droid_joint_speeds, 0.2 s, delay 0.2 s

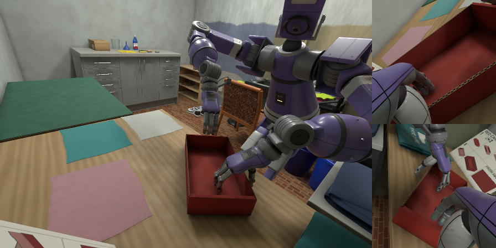R joints 141 36 -124 113 78 -29 30, 490 -25 90, 0 0 -100, 57 82 0, 58, tips 14 10 124, 21 83 125, 4 84 125, -12 84 122. L joints 85 51 -62 98 64 -56 8, 569 185 19, -2 1 -100, -83 56 3, 85, tips 15 3 124, 21 -97 125, 4 -97 125, -13 -97 122. Torso joints 372. Base. Camera 936 391 406, -54 -70 -46, -81 58 8

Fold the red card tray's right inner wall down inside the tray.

[-0.06, -0.01, -0.01, -0.02, -0.08, 0.02, 0.03, 0.39, 0.000, 0.000, 0.000, 0.000, 0.000, 0.000, 0.000, 0.000, 0.000, 0.000, 0.000, 0.000, 0.00, 0.00, 0.00, 0.00, 0.00, 0.00, 0.00, 0.12, 0.000, 0.000, 0.000, 0.000, 0.000, 0.000, -0.003, -0.004, 0.005, 0.000, 0.000, 0.000, 0.000, 0.000, 0.000, 0.00]
